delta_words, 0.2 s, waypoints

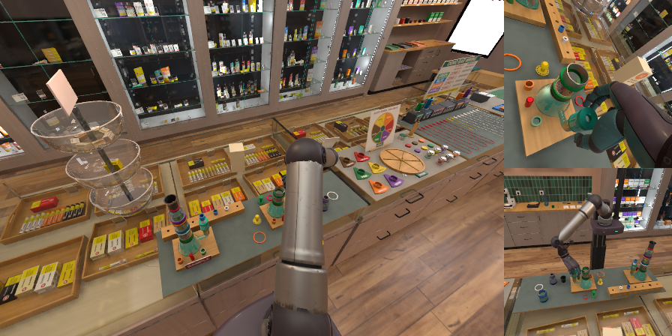R 200 715 656, 1 100 -1, -93 2 36, 47, tips 15 15 125, 24 77 125, 6 78 125, -10 41 62, -22 40 57. Base. Camera 866, 0 67 75, 100 0 0

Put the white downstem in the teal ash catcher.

R up 14 close 1t500503500i500498500m500498500r500500503l500500502 B500500500
